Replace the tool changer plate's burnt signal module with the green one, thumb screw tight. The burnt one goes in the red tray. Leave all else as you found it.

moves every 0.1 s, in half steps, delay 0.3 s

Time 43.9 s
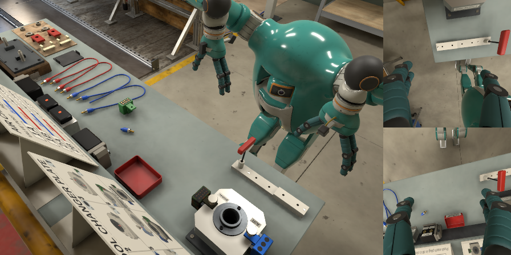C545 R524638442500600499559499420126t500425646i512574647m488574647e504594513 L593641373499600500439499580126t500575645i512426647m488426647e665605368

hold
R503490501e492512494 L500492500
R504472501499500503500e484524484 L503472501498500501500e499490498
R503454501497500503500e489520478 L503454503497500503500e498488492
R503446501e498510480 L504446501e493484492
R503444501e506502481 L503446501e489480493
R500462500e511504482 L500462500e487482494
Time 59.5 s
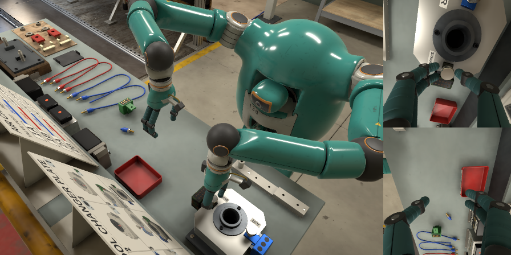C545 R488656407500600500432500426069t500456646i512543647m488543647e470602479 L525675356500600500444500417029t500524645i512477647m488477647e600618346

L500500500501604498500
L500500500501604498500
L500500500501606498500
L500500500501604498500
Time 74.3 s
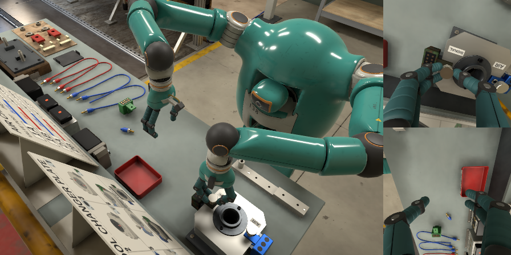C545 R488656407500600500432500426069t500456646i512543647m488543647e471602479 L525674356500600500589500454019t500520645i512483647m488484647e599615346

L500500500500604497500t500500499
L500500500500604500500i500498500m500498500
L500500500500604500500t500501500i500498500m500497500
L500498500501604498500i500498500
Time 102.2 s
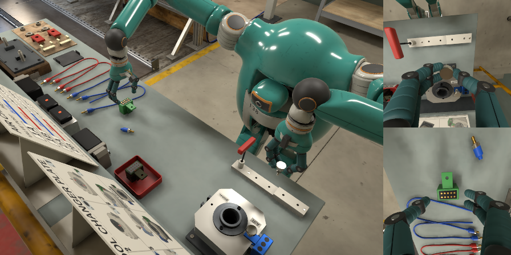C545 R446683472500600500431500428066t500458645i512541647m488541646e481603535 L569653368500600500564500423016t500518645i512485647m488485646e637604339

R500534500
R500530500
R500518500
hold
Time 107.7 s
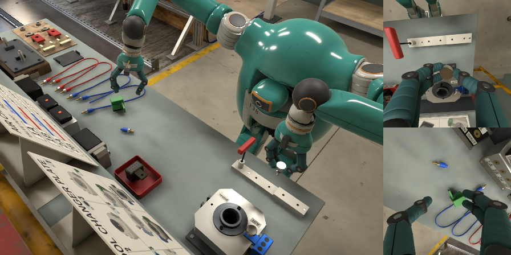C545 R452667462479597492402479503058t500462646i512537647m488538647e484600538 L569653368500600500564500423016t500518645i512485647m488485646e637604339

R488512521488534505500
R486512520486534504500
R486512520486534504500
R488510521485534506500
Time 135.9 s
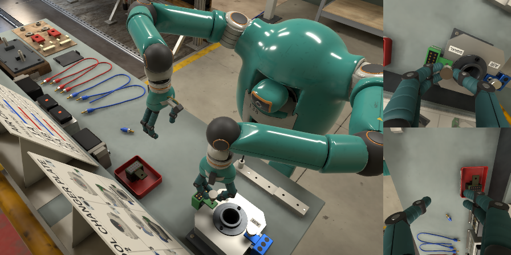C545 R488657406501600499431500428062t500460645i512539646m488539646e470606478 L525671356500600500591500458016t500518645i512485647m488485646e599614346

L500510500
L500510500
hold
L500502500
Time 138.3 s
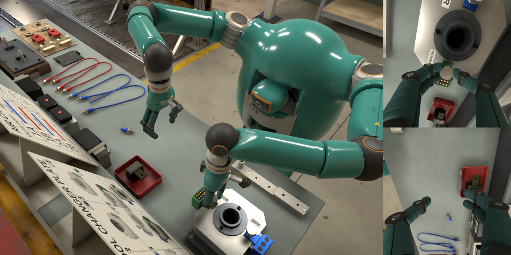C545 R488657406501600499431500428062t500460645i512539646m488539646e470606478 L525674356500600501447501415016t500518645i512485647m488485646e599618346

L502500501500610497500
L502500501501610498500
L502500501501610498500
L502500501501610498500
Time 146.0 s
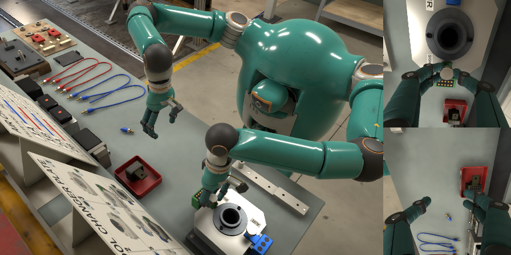C545 R488657406501600499431500428062t500460645i512539646m488539646e470606478 L525675356500600500428500431016t500518645i512485646m488484646e599619346

L503500503501608498500
L503500503501608498500
L503500503501610498500
L502500501500610497500
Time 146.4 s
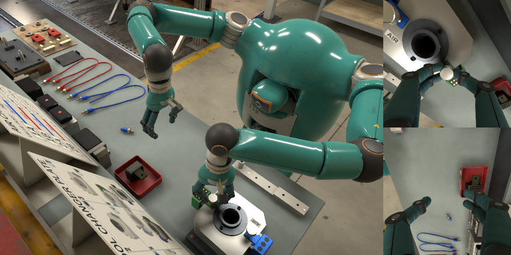C545 R488657406501600499431500428062t500460645i512539646m488539646e470606478 L524675356500600500400500505016t500518645i512485646m488484646e599619346

L503500500500610497500
L503500500501610498500
L503500500501610498500
L503500500500608497500
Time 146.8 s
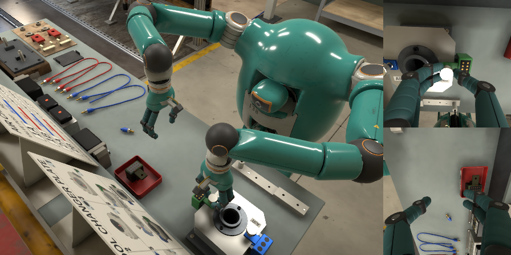C545 R488657406501600499431500428062t500460645i512539646m488539646e470606478 L524675356500600500435500576016t500518645i512485646m488484646e599620346

L503500500500608497500
L501500498501608498500
L501500498501610498500
L501500498501608498500
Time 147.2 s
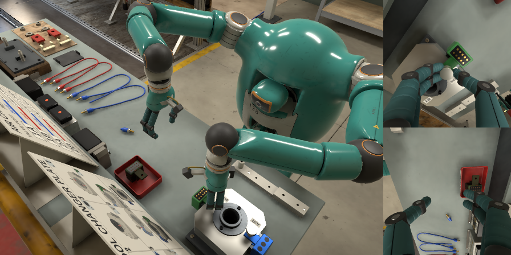C545 R488657406501600499431500428062t500460645i512539646m488539646e470606478 L525675357500600500510500599016t500518645i512485646m488484646e599620346

L501500498501608498500
L501500498500608500500
L500500500500602500500
L500500500501564498500
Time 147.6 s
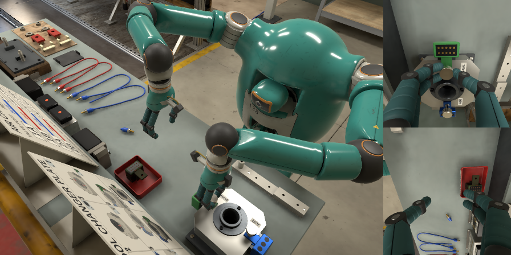C545 R488657406501600499431500428062t500460645i512539646m488539646e470606478 L525675357501600500579499561016t500518645i512485646m488484646e599620346

L498500499501524498500
hold
hold
Lt500482492i500513495m500513495
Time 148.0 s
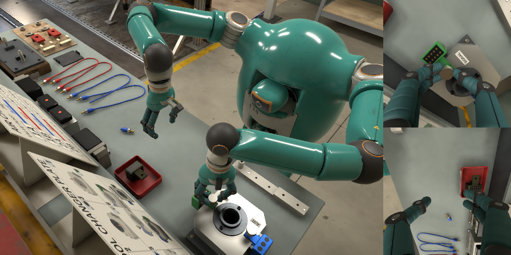C545 R488657406501600499431500428062t500460645i512539646m488539646e470606478 L525675356500600500600500499016t500518645i512485646m488484646e599621346

L500500500499496502500t500494498i500504499m500505499
L500500500499492502500t500501500i500499500m500499500
L500500500500484500500t500502500i500498500m500498500
L500500500500448500500t500503500i500497500m500497500
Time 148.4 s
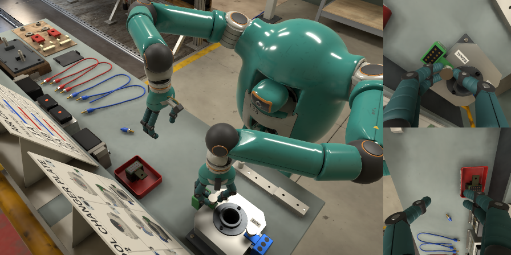C545 R488657406501600499431500428062t500460645i512539646m488539646e470606478 L525675356500600500600500497016t500518645i512485646m488484646e599621346

L500500500500410500500t500503500i500496500m500496500
L500500500499392502500t500504500i500494500m500496500
L500500500499388502500t500502500
L500500500499388502500i500497500m500498500
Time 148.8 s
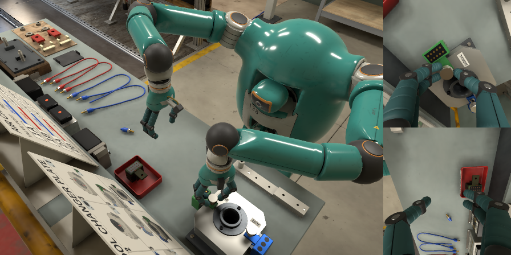C545 R488657406501600499431500428062t500460645i512539646m488539646e470606478 L525675356500600500597500525023t500522646i512482647m488481647e599621346

L500500500499388502500
L500500500499388502500
L500500500499390502500
L500500500499388502500
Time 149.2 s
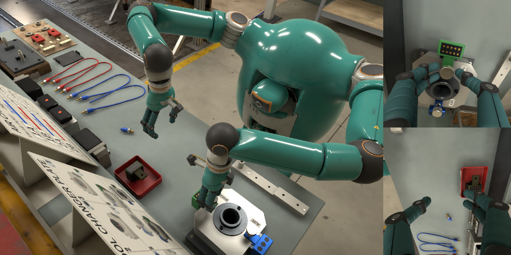C545 R488657406501600499431500428062t500460645i512539646m488539646e470606478 L525675356500600500546500589030t500524646i512477647m488477647e599621346

L500500500499388502500
L500500500499388502500
L500500500500388503500e500492500
L500500500500388503500
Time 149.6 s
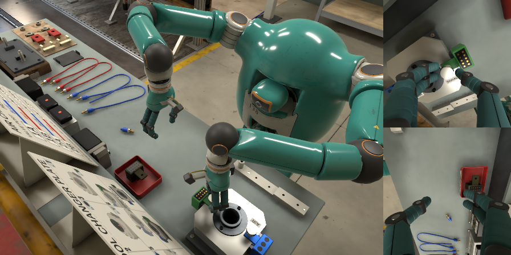C545 R488657406501600499431500428062t500460645i512539646m488539646e470606478 L525675356500600500466500594030t500524646i512477647m488477647e599620346

L500500500499388502500
L500502500500388500500
L500500500500388500500
L500498500499390502500
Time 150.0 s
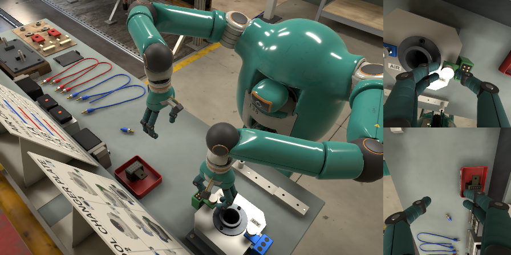C545 R488657406501600499431500428062t500460645i512539646m488539646e470606478 L525675356500600500408500539030t500524646i512477647m488477647e599619346

L499500502499388502500
L500500500499386502500
L500500500499388502500
L500500500499388502500
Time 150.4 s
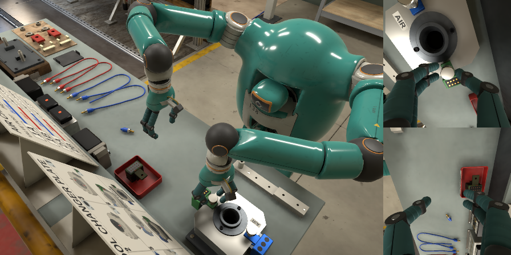C545 R488657406501600499431500428062t500460645i512539646m488539646e470606478 L525675356500600500409500457030t500524646i512477647m488477647e599619346

L500500500499390502500
L500500500499388502500
L500500500499388502500
L500500500500388500500
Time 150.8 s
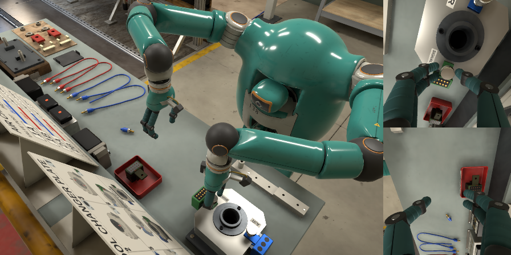C545 R488657406501600499431500428062t500460645i512539646m488539646e470606478 L525675356500600500471500404030t500524646i512477647m488477647e599619346

L500500500500396500500
L500500500499434502500
hold
L500500500500496500500
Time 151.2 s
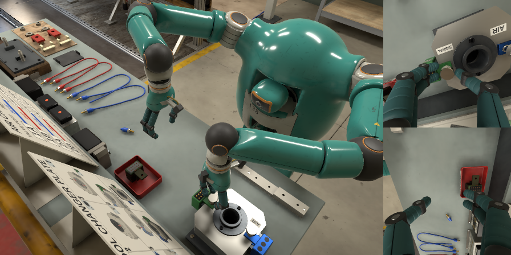C545 R488657406501600499431500428062t500460645i512539646m488539646e470606478 L525675356501600500551500414030t500524646i512477647m488477647e599618346

hold
L500500500
Lt500495500i500504500m500505500
Lt500494500i500505500
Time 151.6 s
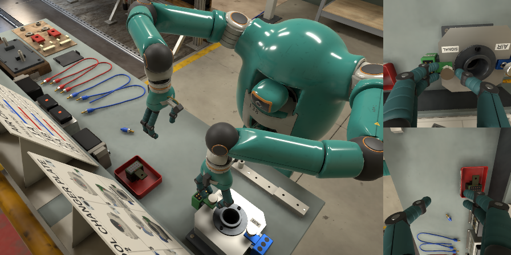C545 R488657406501600499431500428062t500460645i512539646m488539646e470606478 L525675356500600500567500425030t500524646i512477647m488477647e599618346

L500500500500502500500t500494500i500505500m500505500
Lt500500499i500505500m500505500
Lt500500499i500505500m500505500
L499500502500502500500i500505500m500501500
L500500500500504500500i500506500
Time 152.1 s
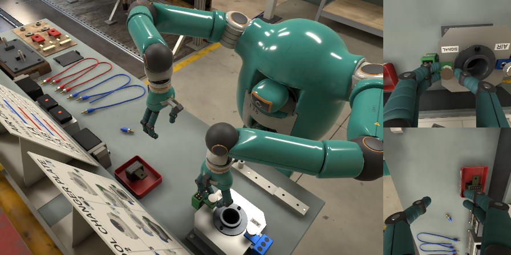C545 R488657406501600499431500428062t500460645i512539646m488539646e470606478 L525675356500600500566500425022t500520646i512481647m488481647e599618346

L501500498500506500500t500494498i500503498m500505498
L501500498500510500500t500486495i500509496m500512496
L500500500500522500500t500482493i500512494m500514494
L500500500500540500500m500514495
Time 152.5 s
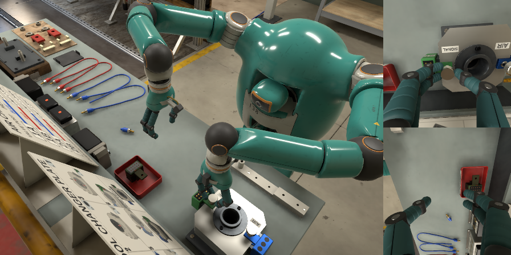C545 R488657406501600499431500428062t500460645i512539646m488539646e470606478 L525675357500600500565500424020t500522646i512485647m488483647e599618346

L500498500501568498500
L500498500501594498500t500483493m500514495
L500500500501606498500i500512495
L500500500501608498500
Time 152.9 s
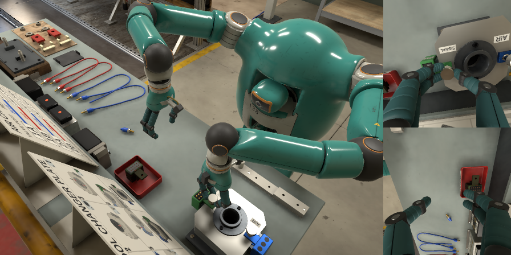C545 R488657406501600499431500428062t500460645i512539646m488539646e470606478 L525675357500600500551500414017t500520645i512486646m488485646e599618346

L499500502501610498500t500481492i500513495m500516494
L499498502501608498500t500479491i500515494m500517493
L499498502501610498500t500477490i500516493m500518492
L499500502501608498500
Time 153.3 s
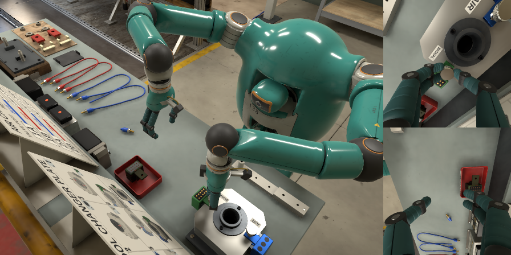C545 R488657406501600499431500428062t500460645i512539646m488539646e470606478 L525675356500600500479500402017t500519645i512486646m488485646e599619346

L500500503501608498500t500478490
L500500503501608498500
L500500503501610498500
L500500503501610498500
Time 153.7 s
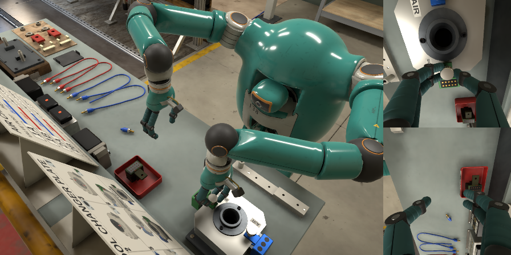C545 R488657406501600499431500428062t500460645i512539646m488539646e470606478 L525675356501600500415501448016t500519645i512486646m488485646e599619346

L500498503501608498500
L500500503501608498500
L503500503501608498500
L503498503501608498500
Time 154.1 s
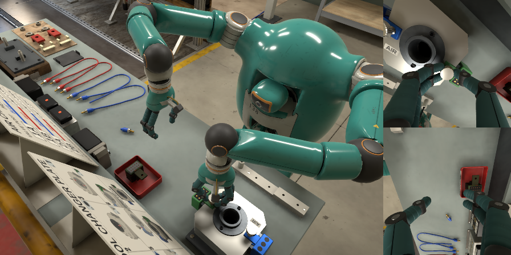C545 R488657406501600499431500428062t500460645i512539646m488539646e470606478 L525675356500600500403500526016t500519645i512486646m488485646e599620346

L502500501501610498500
L502500501501610498500
L502498501501608498500
L502500501501608498500
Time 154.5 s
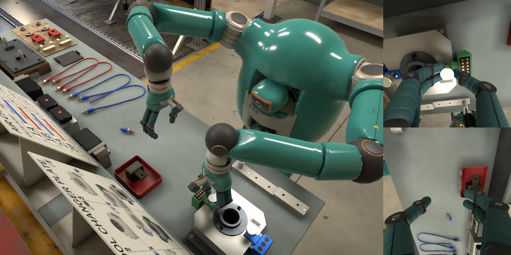C545 R488657406501600499431500428062t500460645i512539646m488539646e470606478 L524675356500600500451500587016t500519645i512486646m488485646e599620346

L502500501500610497500
L503498500500610497500
L503498500501610498500
L503500500501608498500
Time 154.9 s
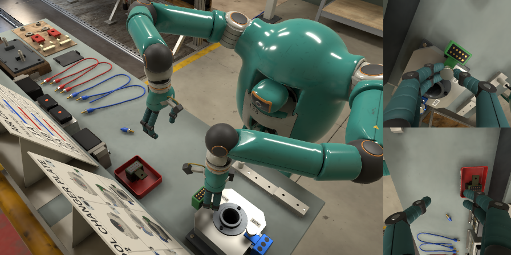C545 R488657406501600499431500428062t500460645i512539646m488539646e470606478 L524675356500600501530499595016t500519645i512486646m488485646e599621346

L503500500501608498500
L500500500501600498500
L500498500501564498500
L501498498500524500500
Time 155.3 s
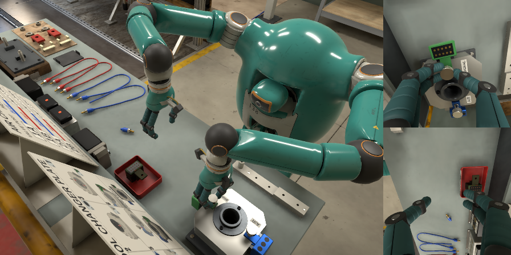C545 R488657406501600499431500428062t500460645i512539646m488539646e470606478 L525675357500600500590500544016t500519645i512486646m488485646e599621346

hold
hold
Lt500483493i500512495m500514494
L500500500500498500500t500494498i500504498m500505498
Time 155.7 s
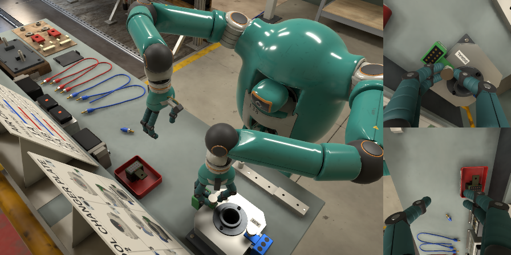C545 R488657406501600499431500428062t500460645i512539646m488539646e470606478 L525675357500600500600500497016t500519645i512486646m488485646e599621346

L500500500500494500500t500501500i500499500m500499500
L500500500500482500500t500502500i500498500m500498500
L500500500500446500500t500503500i500497500m500497500
L500500500500410500500t500504500i500496500m500497500
L500500500499392502500t500503500
